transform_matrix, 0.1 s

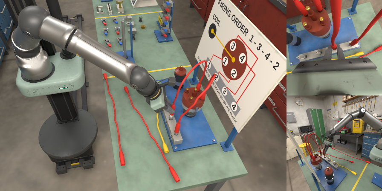R 459 571 113, 8 58 -81, 98 -18 -2, 16. Base. Camera 978 342 832, -64 14 -76, 21 98 1
matrix: 0.156 0.984 0.084 0.459 0.795 -0.175 0.580 0.571 0.586 -0.023 -0.810 0.113; gripper: 0.016
base: 0.000 0.000 0.000

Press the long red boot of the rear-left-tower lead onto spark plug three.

matrix: 0.154 0.984 0.085 0.458 0.796 -0.175 0.580 0.571 0.586 -0.022 -0.810 0.102; gripper: 0.000
